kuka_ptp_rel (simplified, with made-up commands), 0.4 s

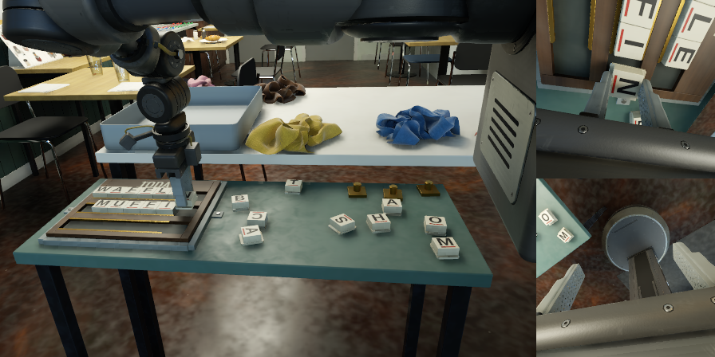R joints 126 13 -91 136 -68 29 -126, 322 -78 330, 0 0 -100, -26 -97 0, 110. L joints 81 84 -104 90 -61 -2 12, 390 642 58, 12 1 -99, 99 11 12, 33. Torso joints 692. Base. Camera -294 274 437, 87 24 -42, 25 -97 -5

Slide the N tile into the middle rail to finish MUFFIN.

L: PTP_REL {A1 -1.85, A2 -0.72, A3 -0.73, A4 -1.12, A5 2.58, A6 0.21, A7 -0.31}
L: GRIP(1.0)
